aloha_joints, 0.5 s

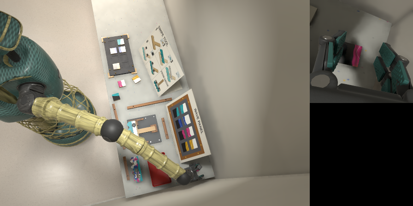R joints 113 32 -25 47 -128 46 -72, 942 -801 61, 58 6 -81, 8 -100 -2, 65. Torso joints 598. Base. Camera 551 -790 1601, 14 30 -94, 97 -24 7
[1.967, 0.556, -0.438, 0.815, -2.232, 0.799, -1.253, 0.58, 0.598, 0.000, 0.000, 0.000]

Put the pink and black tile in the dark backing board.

[1.942, 0.545, -0.417, 0.831, -2.210, 0.765, -1.272, 0.58, 0.598, 0.000, 0.000, -0.001]
